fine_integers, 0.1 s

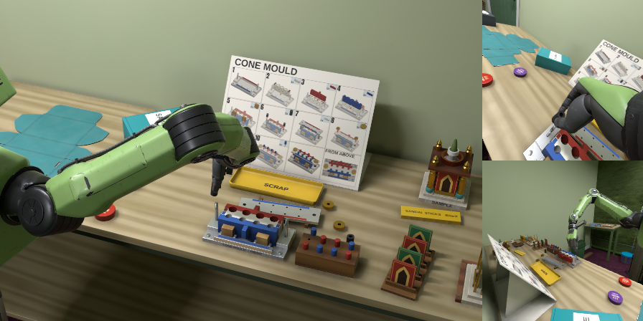R 493 -270 130, -8 18 -98, 81 59 4, 5, tips 16 32 124, 16 58 125, 7 45 63, -10 43 56. Base. Camera -667 -1054 1180, 70 43 -57, 53 -85 1
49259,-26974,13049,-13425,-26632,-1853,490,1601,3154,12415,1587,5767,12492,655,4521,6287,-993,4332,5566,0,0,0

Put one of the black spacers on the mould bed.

49220,-26988,13069,-13406,-26632,-1846,0,1797,4899,11845,1873,4223,11864,651,4519,6272,-991,4336,5558,1,0,-244
